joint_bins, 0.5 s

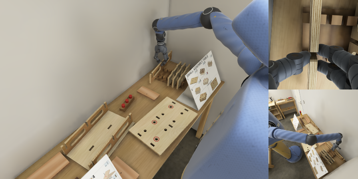R joints 94 40 -126 50 -70 23 -91, 905 -630 141, -8 -1 -100, -97 -23 8, 6, tips 0 -15 176, 15 13 178, -15 14 177. Torso joints 853. Base. Camera 45 472 1083, 56 -49 -67, -70 -72 -5

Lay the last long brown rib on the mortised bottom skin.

150 135 138 165 109 116 148 0 128 128 128 128 128 128 128 128 128 128 128 128 128
